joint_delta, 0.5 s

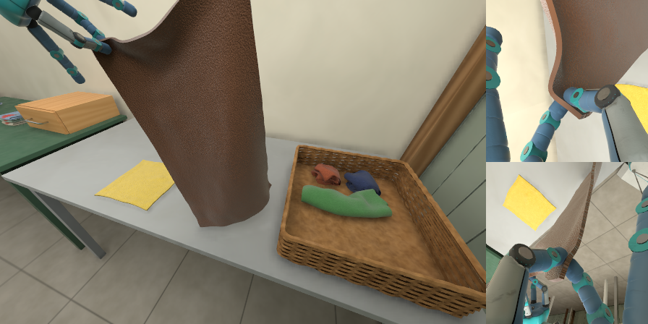R joints 89 21 -43 78 83 -100 -90, 484 25 577, 11 31 -94, -95 31 -1, 0, tips 0 -8 120, 83 0 119, 0 3 117, -75 0 122. L joints 119 81 -131 118 98 -12 69, 508 258 491, 56 -48 -68, -82 -41 -39, 0, tips 0 5 120, 76 0 122, 0 -5 120, -84 0 118. Torso joints 671. Base. Head 3 35. Camera 164 4 502, 81 4 -58, 5 -100 0

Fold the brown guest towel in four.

R473507483585475522462500t500518487i503500498m500479482r500500500 L535528604479615212330500t500481486i501500499m500528475r500500500 B500500500
